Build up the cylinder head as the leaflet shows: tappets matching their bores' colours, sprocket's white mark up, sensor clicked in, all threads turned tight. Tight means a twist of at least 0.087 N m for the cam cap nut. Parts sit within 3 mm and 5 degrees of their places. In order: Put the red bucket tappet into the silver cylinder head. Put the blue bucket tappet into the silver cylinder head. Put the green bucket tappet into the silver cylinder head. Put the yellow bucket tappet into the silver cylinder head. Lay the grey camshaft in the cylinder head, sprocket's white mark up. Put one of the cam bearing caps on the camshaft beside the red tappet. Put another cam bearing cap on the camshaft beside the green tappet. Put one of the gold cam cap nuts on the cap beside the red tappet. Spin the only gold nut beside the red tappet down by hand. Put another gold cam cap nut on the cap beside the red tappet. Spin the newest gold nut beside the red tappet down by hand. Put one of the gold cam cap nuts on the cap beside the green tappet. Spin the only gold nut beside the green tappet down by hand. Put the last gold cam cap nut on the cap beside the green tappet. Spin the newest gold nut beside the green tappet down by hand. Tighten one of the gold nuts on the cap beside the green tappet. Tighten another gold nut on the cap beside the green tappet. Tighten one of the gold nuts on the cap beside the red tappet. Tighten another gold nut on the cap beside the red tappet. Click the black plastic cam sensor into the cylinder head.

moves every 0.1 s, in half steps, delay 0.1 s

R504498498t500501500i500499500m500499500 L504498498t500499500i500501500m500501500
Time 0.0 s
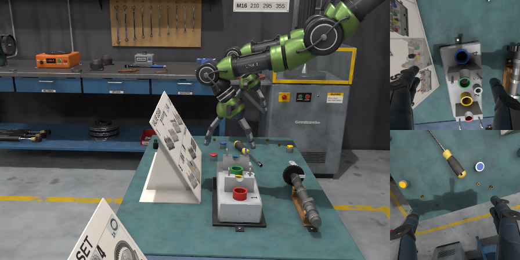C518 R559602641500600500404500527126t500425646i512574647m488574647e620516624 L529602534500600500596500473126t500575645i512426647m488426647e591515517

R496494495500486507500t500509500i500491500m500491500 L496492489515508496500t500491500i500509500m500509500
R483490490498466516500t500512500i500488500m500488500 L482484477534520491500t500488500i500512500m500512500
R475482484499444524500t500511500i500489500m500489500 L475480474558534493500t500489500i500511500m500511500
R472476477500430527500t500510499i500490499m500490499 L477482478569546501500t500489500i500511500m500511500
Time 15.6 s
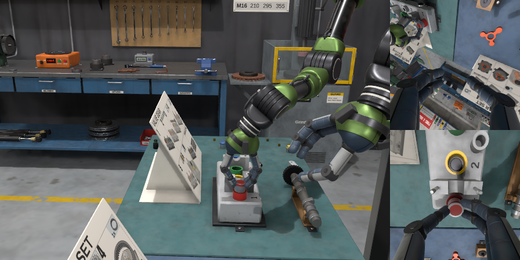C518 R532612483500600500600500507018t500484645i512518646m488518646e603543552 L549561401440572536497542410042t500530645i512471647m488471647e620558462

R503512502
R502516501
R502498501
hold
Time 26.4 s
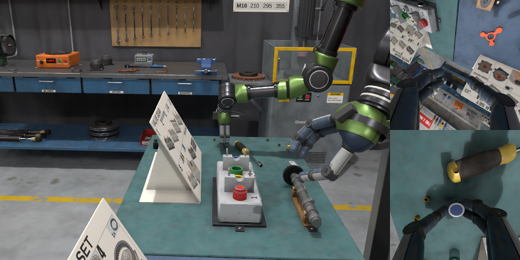C518 R531636629500600500508500400023t500481646i512521647m488521647e616560600 L549561401440572536497542410042t500530645i512471647m488471647e620558462

Ri500487496
hold
hold
R501472481500496500500
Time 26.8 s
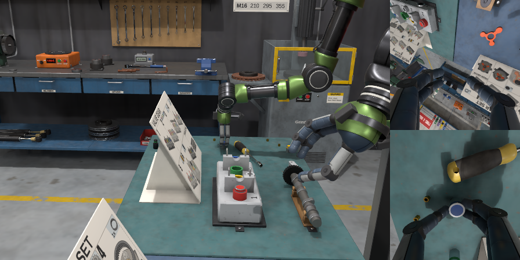C518 R531636629500600500508500400021t500482645i512520646m488520646e616560600 L549561401440572536497542410042t500530645i512471647m488471647e620558462

R502446460500488500500
R503428425500474500500
R506430400500460500500
R507434383500450500500
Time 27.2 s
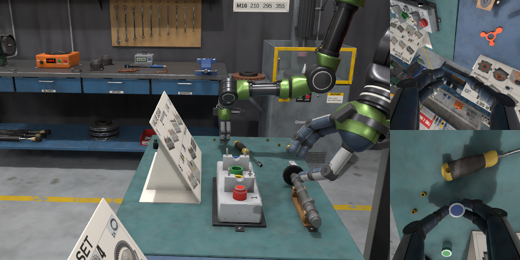C518 R531629623500600500514500401021t500482645i512520646m488520646e619560598 L548561402440572536497542409042t500530645i512471647m488471647e620558462

R506440378500442500500
R504444376500438500500
R504448374498434499500
R505450372498432499500
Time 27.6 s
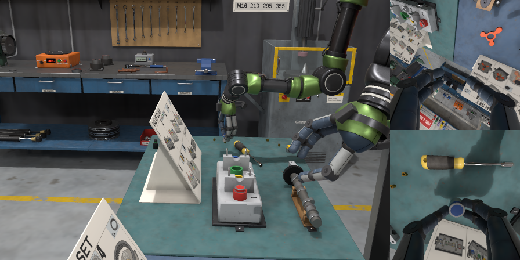C518 R532618602500600501546501411021t500482645i512520646m488520646e626562595 L549561401440572536497542410042t500530645i512471647m488471647e620558462

R505452372498430499500
R505456369497432500500
R505460369497432500500
R504468366497436500500
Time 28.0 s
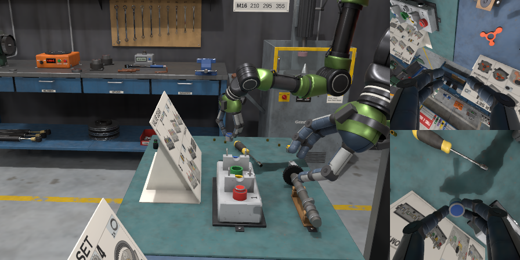C518 R533609579500600501578501437021t500482645i512520646m488520646e629562594 L549561401440572536497542410042t500530645i512471647m488471647e620558462

R504474366498440499500
R505482369497446500500
R505492379497454500500
R504510404497466500500
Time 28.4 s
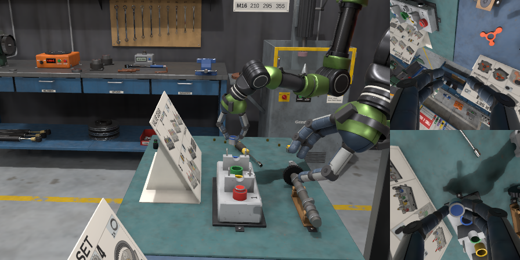C518 R534605556500600501595500470021t500482645i512520646m488520646e626561590 L549561401440572536497542410042t500530645i512471647m488471647e620558462

R504522431498480499500
R503522462498490499500
hold
hold
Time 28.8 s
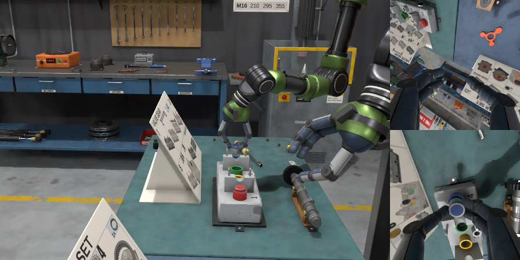C518 R534607541500600501599500485021t500482645i512520646m488520646e623561586 L549561401440572536497542410042t500530645i512471647m488471647e620558462

R500500503499500502500
hold
R502498501
R502498501
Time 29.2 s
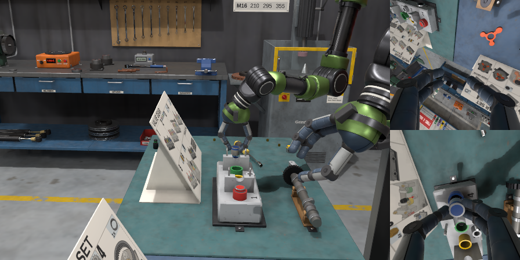C518 R534608541500600500599500486021t500482645i512520646m488520646e623561586 L549561401440572536497542410042t500530645i512471647m488471647e620558462

R502502501
R502508501
R502512501
R502512501
R500512503
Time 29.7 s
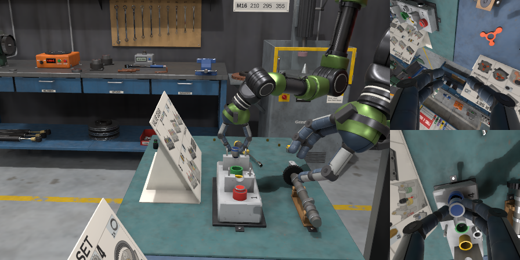C518 R534609541500600500599500486021t500482645i512520646m488520646e623561586 L549561401440572536497542410042t500530645i512471647m488471647e620558462

R500512503
R500512503
R503512502
R503512502
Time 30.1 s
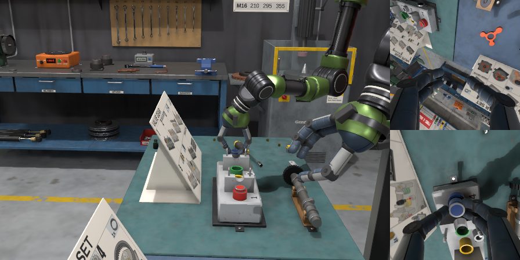C518 R534612541500600500599500486021t500482645i512520646m488520646e623561586 L549561401440572536497542410042t500530645i512471647m488471647e620558462

R503512502
R502514501
R502516501t500513495i500486495m500486496
R500508500
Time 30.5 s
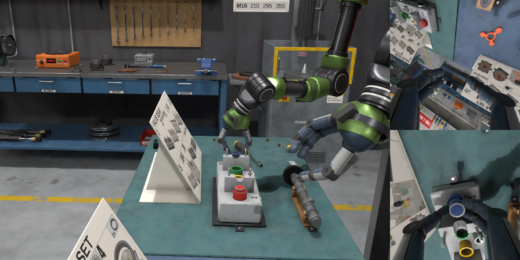C518 R534614541500600500599500486021t500483645i512521647m488520646e624561586 L549561401440572536497542410042t500530645i512471647m488471647e620558462

R502502501
hold
hold
hold
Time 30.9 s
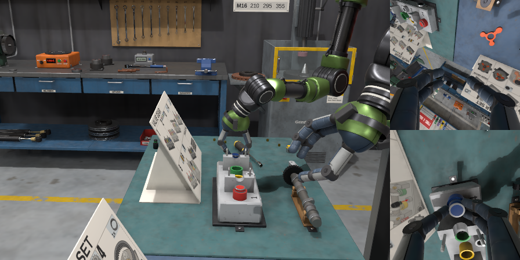C518 R534615541500600500599500486021t500482645i512520646m488520646e624561586 L549561401440572536497542410042t500530645i512471647m488471647e620558462

R502498501
hold
hold
hold
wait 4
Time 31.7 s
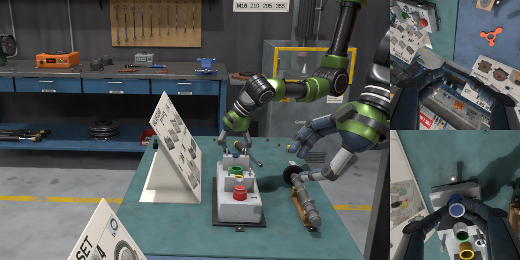C518 R534615541500600500599500486021t500482645i512520646m488520646e624561586 L549561401440572536497542410042t500530645i512471647m488471647e620558462

Rt500513496i500487496m500488496
Rt500506498i500494498m500494498
Rt500500499i500501500m500501500
Rt500499500i500502500m500502500
Rt500498500i500503500m500503500
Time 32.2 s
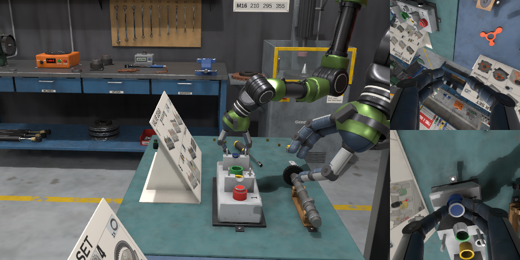C518 R534615541500600500599500486024t500481645i512521646m488521646e624561586 L549561401440572536497542410042t500530645i512471647m488471647e620558462

Rt500496500i500503500m500504500
Rt500489500i500509500m500509500
Rt500486500i500512500m500511500
Ri500509500
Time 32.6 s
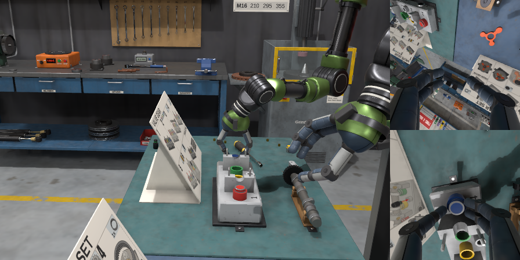C518 R534615541500600500599500486036t500474645i512527646m488527647e624561586 L549561401440572536497542410042t500530645i512471647m488471647e620558462

hold
hold
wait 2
R498486509
R492468521
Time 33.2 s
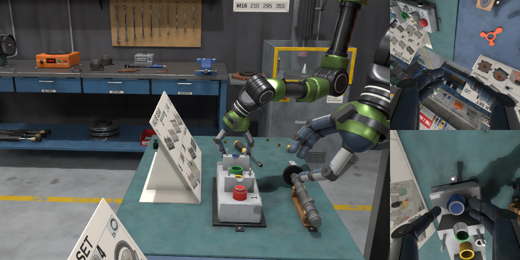C518 R534615541500600500599500486052t500465645i512534646m488534647e624561586 L549561401440572536497542410042t500530645i512471647m488471647e620558462

R480454547500502500500
R467452578500506500500
R457456602500508500500
R450462615500508500500
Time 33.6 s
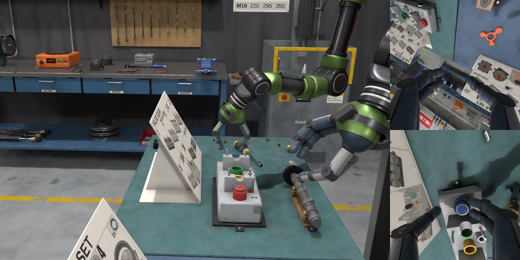C518 R531608548500600500599500484052t500465645i512534646m488534647e623561588 L549561401440572536497543410042t500530645i512471647m488471647e620558462

R448466618500508500500
R447470620500510500500
R447472620500510500500
R447472620502510501500
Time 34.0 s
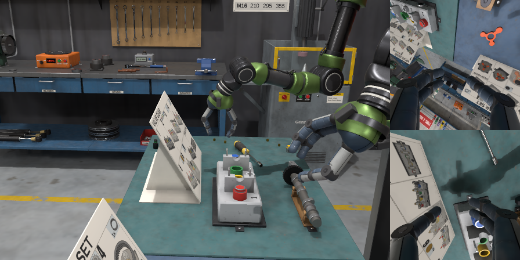C518 R522602568500600500598500479052t500465645i512534646m488534647e620560591 L549561401440572536497542410042t500530645i512471647m488471647e620558462

R448476621502510501500
R448476621502512501500
R448480621500512500500
R447480620502512501500
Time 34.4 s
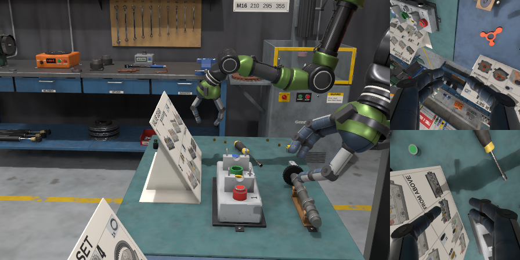C518 R512598588500600500596500473052t500465645i512534646m488534647e613559594 L549561401440572536497542410042t500530645i512471647m488471647e620558462

R447486622502512501500
R447490622502512501500
R449504619500510500500
R450524615500510500500
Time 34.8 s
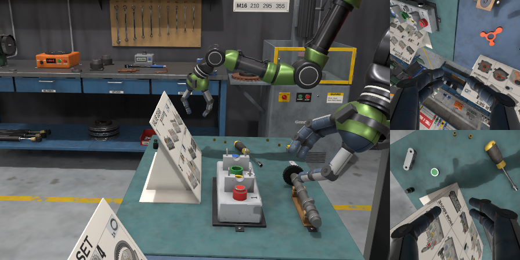C518 R502596609500600500594500466052t500465645i512534646m488534647e603555599 L549561401440572536497542410042t500530645i512471647m488471647e620558462

R458556598502510501500
R467584578502510501500
R480606550500508503500
R490612527500506503500
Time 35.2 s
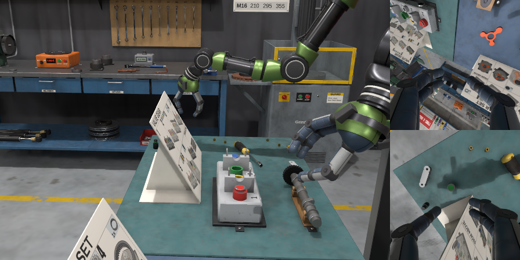C518 R493604627501600500592499460052t500465645i512534646m488534647e594551605 L548561401440572536497542410042t500530645i512471647m488471647e620558462

R499606512500506503500
R502590501
R504564498
hold
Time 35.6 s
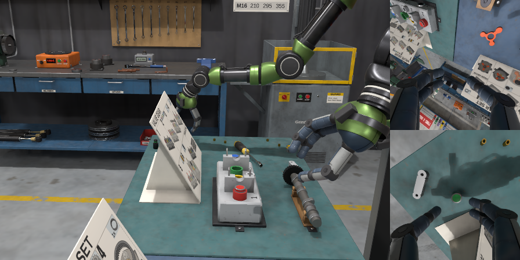C518 R492622631500600499590499457052t500465645i512534646m488534647e591549607 L549561401440572536497542410042t500530645i512471647m488471647e620558462

R503510500
hold
hold
R502502501i500499500m500499500
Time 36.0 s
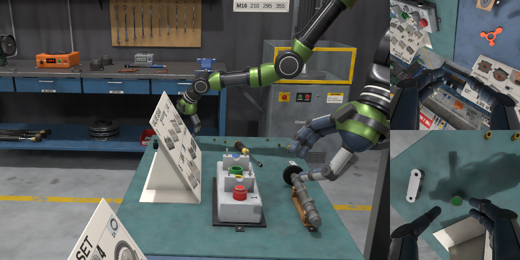C518 R492626630500600500590500457052t500465645i512534646m488534647e590548607 L549561401440572536497542410042t500530645i512471647m488471647e620558462

R502520501t500504500i500495500m500495500
R504538501
R504546501t500504500i500495500m500495500
R504542501t500504500i500495500m500495500
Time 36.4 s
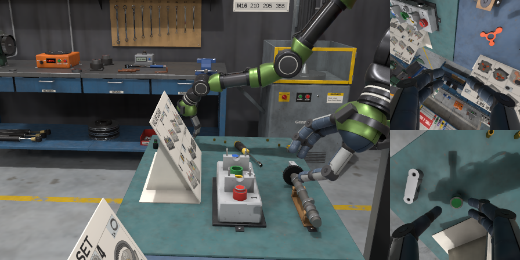C518 R492629630500600500590500457046t500468645i512531647m488531647e589547607 L549561401440572536497542410042t500530645i512471647m488471647e620558462

R502526501t500504500i500495500m500495500
R502512501t500504500i500495500m500495500
Rt500504500i500495500m500495500
R504500501t500504500i500495500m500495500
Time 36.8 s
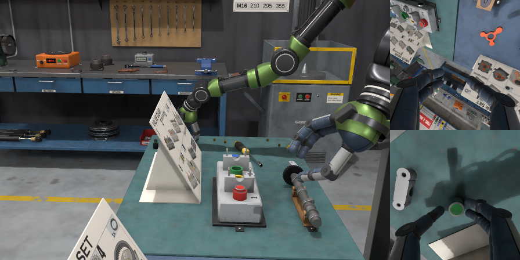C518 R492635630500600500590500457037t500472645i512526646m488526647e586546607 L548561401440572536497542410042t500530645i512471647m488471647e620558462

Rt500504500i500495500m500495500
Rt500504500i500495500m500495500
Rt500504500i500495500m500495500
Rt500504500i500495500m500495500
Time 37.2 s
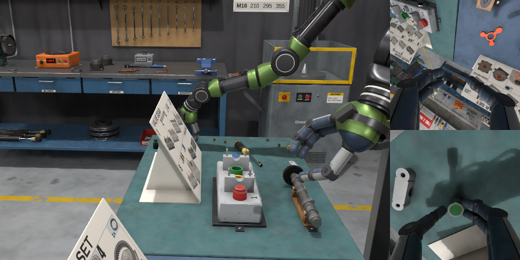C518 R492635630500600500590500457027t500477645i512520646m488520647e587546607 L549561401440572536497542410042t500530645i512471647m488471647e620558462

Rt500499500i500499500m500499500
Rt500505498i500496498m500495498
Rt500512496i500491497m500491497
Rt500516494i500489496m500488496
Rm500489496
